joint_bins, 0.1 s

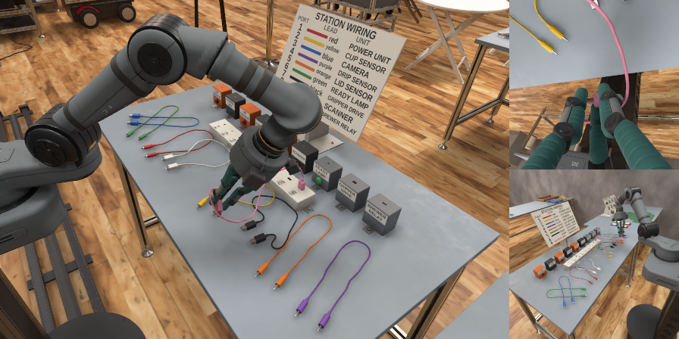R joints 20 20 44 77 -29 109 81, 447 -223 149, -32 41 -85, 27 -82 -50, 16. Torso joints 755. Base. Camera 178 -742 694, 45 64 -62, 82 -57 0

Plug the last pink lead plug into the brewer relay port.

131 130 136 117 124 137 153 0 128 128 128 128
